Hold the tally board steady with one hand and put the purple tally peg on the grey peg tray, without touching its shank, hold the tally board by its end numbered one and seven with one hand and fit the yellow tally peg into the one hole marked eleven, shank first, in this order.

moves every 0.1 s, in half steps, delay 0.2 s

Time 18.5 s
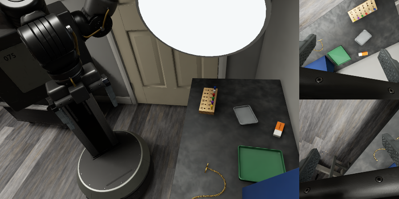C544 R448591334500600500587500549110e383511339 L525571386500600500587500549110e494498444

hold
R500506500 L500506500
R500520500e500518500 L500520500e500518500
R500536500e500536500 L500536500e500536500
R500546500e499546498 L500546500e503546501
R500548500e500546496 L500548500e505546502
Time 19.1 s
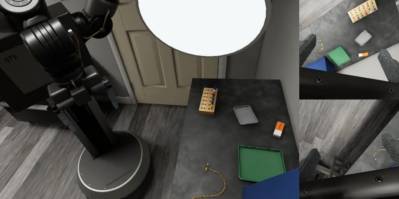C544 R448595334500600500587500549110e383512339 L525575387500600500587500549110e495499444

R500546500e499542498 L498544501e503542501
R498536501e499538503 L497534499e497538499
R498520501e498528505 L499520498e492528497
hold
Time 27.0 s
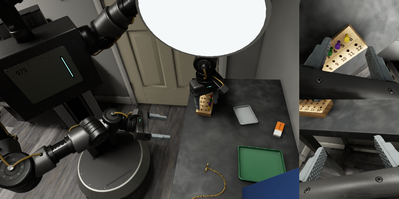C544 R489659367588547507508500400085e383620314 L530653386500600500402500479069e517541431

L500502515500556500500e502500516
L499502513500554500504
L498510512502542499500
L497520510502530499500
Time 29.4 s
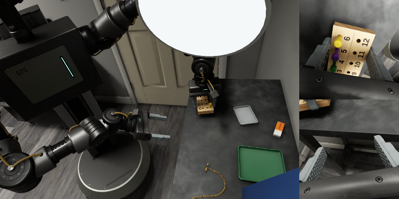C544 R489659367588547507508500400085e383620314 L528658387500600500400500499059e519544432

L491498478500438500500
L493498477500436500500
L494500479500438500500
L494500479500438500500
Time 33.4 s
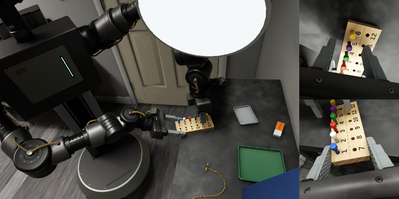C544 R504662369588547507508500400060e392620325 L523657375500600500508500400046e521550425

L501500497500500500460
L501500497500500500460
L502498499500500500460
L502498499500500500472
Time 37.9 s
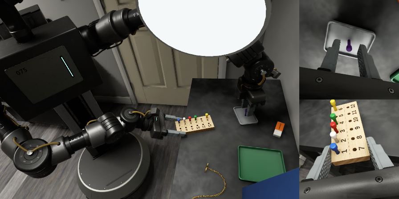C544 R504662369588547507508500400060e392620325 L565656375500600500508500400031e521558416

L421478502
L403488500
L397492501500502500500e501480539
L399494500e499484530
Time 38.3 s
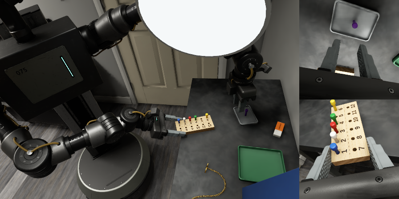C544 R504662369588547507508500400060e392620325 L554650375500600500508500400031e520551421

L414502500
L431512500499500503496
L461522501
L487528501
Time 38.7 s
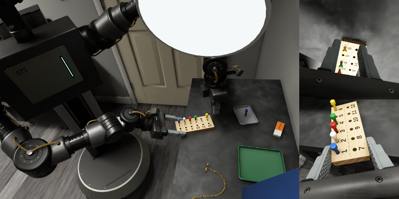C544 R504662369588547507508500400060e392620325 L533649375501600500507500400031e520547427

L498518501
L500506500
hold
hold
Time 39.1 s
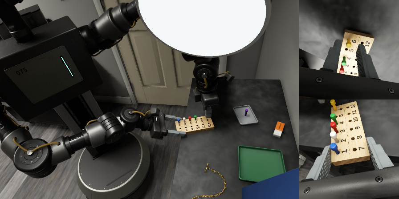C544 R504662369588547507508500400060e392620325 L528654375500600499507499400027e521549427

hold
hold
L500508500502502499500
L500518500
L499520498
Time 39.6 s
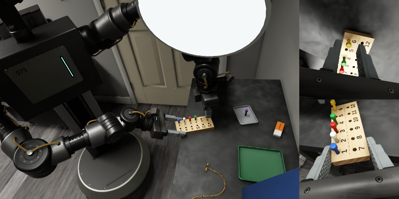C544 R504662369588547507508500400060e392620325 L528654375500600499507499400027e521549427

L499516498
L500510500
hold
hold
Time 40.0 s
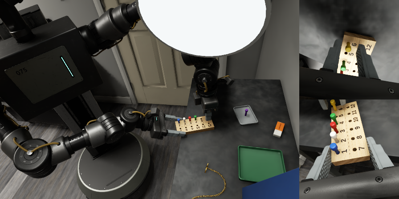C544 R504662369588547507508500400060e392620325 L528658375500600500506500400027e521551425

L498500501500500500472
hold
hold
hold
hold
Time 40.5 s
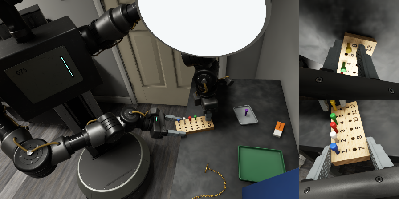C544 R504662369588547507508500400060e392620325 L528658375500600500506500400022e521551425

hold
hold
hold
L500492500
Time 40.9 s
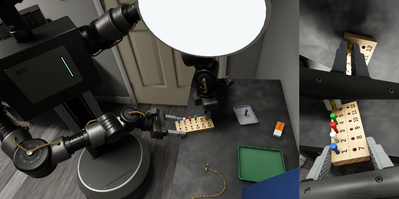C544 R504662369588547507508500400060e392620325 L528658375500600500506500400008e521551425

L500484500
L500480500
L500480500
L499484498
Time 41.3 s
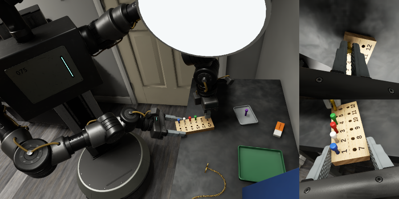C544 R504662369588547507508500400060e392620325 L528657375500600500506500400008e521551425

L498488496
L495492493
L490496487
L484500476
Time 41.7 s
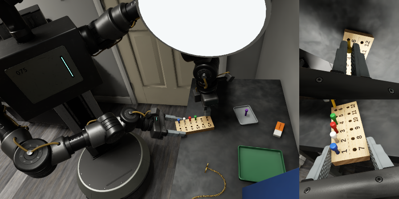C544 R504662369588547507508500400060e392620325 L528653375500600500506500400008e520548426

L480502471
L481504475
L486506482
L494508490
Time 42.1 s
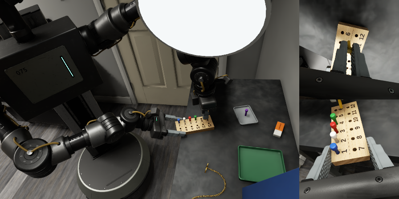C544 R504662369588547507508500400060e392620325 L525653370500600500506500400008e519548422

L498506494
hold
hold
hold
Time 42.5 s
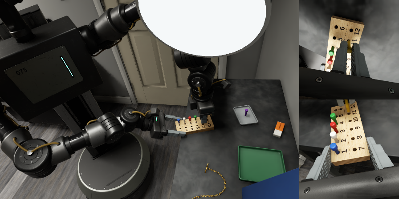C544 R504662369588547507508500400060e392620325 L523655367500600500506500400008e518549419

L499500503
hold
L499502503
L498504501
L500506500
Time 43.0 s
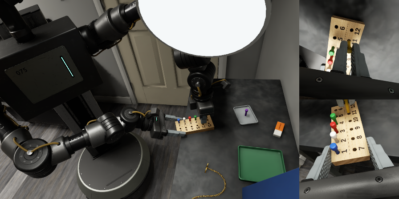C544 R504662369588547507508500400060e392620325 L523655368500600500506500400008e519549419

L500508500
L500508500
L498510501
L500510500
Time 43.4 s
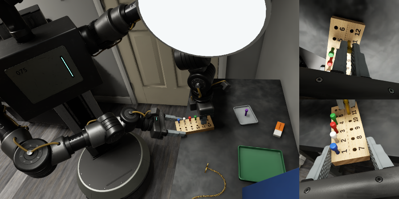C544 R504662369588547507508500400060e392620325 L523656368500600500506500400008e519550418

L500510500
L500508500
hold
hold
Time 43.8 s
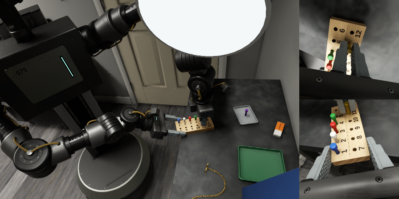C544 R504662369588547507508500400060e392620325 L523658368500600500506500400008e519551418

hold
L500500500500500500540
L500500500500500500540
L500500500500500500540
L498500501500500500540
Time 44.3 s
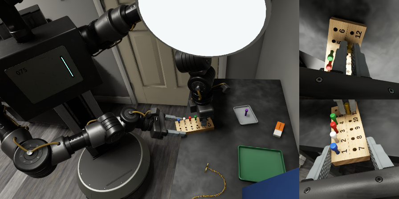C544 R504662369588547507508500400060e392620325 L523659368500600500506500400017e519551418

L497500499500500500540
hold
hold
hold
